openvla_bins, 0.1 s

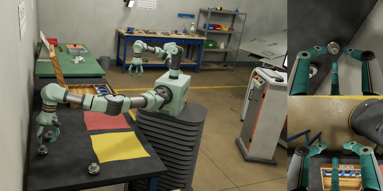R -64 -175 2116, -10 93 36, -12 35 -93, 50, tips 0 -33 147, 28 16 146, -29 17 147. L -474 213 1208, -23 95 20, -13 17 -98, 49, tips 0 33 147, 28 -16 146, -28 -16 147. Base. Camera 761, 10 -93 -36

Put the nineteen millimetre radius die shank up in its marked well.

128 128 128 128 128 128 89 128 128 128 128 128 128 128 128 128 128 128 129 128 128 128 89 128 128 128 128 128 128 128 128 128 128 128 128
